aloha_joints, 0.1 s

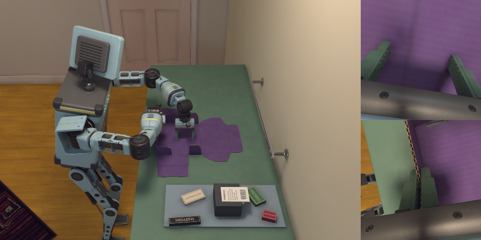R joints 107 23 -97 110 92 -54 -2, 387 51 67, 2 48 -88, 100 -1 2, 4. L joints 103 10 -99 66 102 -71 -37, 552 1 17, 0 -23 -97, -100 0 0, 83. Torso joints 496. Base. Camera 543 -1541 1435, -1 77 -64, 100 0 -1
[1.802, 0.177, -1.731, 1.145, 1.785, -1.241, -0.642, 0.76, 1.875, 0.395, -1.701, 1.927, 1.608, -0.948, -0.037, 0.03, 0.496, 0.000, 0.000, 0.000]

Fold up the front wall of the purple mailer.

[1.791, 0.174, -1.737, 1.143, 1.780, -1.233, -0.648, 0.76, 1.856, 0.388, -1.724, 1.911, 1.592, -0.939, -0.043, 0.00, 0.494, 0.000, 0.000, 0.000]
